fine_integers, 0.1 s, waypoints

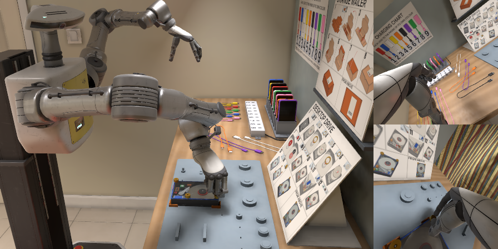R 601 -217 53, 2 -2 -100, 52 -85 3, 1, tips 17 38 123, 19 62 124, 7 49 68, -11 46 60. L 451 419 335, 0 0 -100, -100 0 0, 104, tips 9 10 133, 25 -112 135, 6 -113 135, -11 -113 131. Base. Camera 605 -1132 662, -9 92 -38, 100 9 -2
60061,-21743,5266,30009,8454,216,142,1747,3765,12294,1886,6159,12376,715,4896,6789,-1069,4616,6020,45115,41926,33537,-22211,22193,-52,10370,877,991,13309,2488,-11247,13484,647,-11255,13531,-1137,-11329,13127,0,0,0

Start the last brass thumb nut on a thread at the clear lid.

60232,-21801,5098,30778,3414,46,0,1859,5031,11785,2081,5231,11890,713,4899,6714,-1071,4604,6047,45107,41862,33561,-22211,22211,-21,10370,877,989,13310,2492,-11247,13484,647,-11254,13532,-1140,-11330,13127,2,-2,6
